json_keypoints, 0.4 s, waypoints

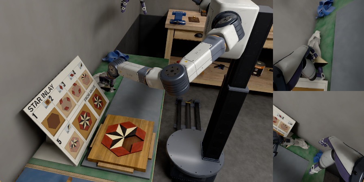R 517 70 443, 0 0 -100, 100 0 0, 96, tips 15 -12 123, 21 106 124, 4 106 125, -13 107 122, -28 104 102. L 619 233 46, 13 9 -99, -61 79 -1, 24, tips 17 -20 107, 17 -73 107, 7 -44 64, -10 -41 57, -21 -41 52. Camera 305 1139 711, 13 -80 -58, -98 -19 4
{"right": {"points": [516.8, 69.7, 563.3, 458.8, 69.8, 443.3, 574.8, 69.7, 443.2], "thumb": [14.9, -11.9, 123.1], "index": [21.1, 105.6, 124.2], "middle": [3.9, 106.2, 125.3], "ring": [-12.6, 106.7, 121.6], "little": [-28.1, 104.4, 102.2]}, "left": {"points": [603.4, 221.6, 164.3, 606.1, 250.0, 45.7, 632.6, 215.5, 46.1], "thumb": [16.6, -19.6, 107.0], "index": [17.0, -72.5, 107.4], "middle": [6.9, -43.7, 64.0], "ring": [-9.6, -41.3, 56.8], "little": [-21.4, -41.0, 51.7]}}

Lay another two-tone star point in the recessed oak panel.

{"right": {"points": [515.9, 70.0, 563.4, 458.0, 70.0, 443.4, 574.0, 70.0, 443.4]}, "left": {"points": [600.4, 226.1, 177.6, 607.6, 248.5, 59.1, 625.0, 225.9, 59.3], "thumb": [17.2, -29.6, 104.3], "index": [18.5, -63.7, 104.8], "middle": [6.7, -44.4, 62.7], "ring": [-10.1, -43.7, 55.5], "little": [-21.0, -40.8, 51.8]}}
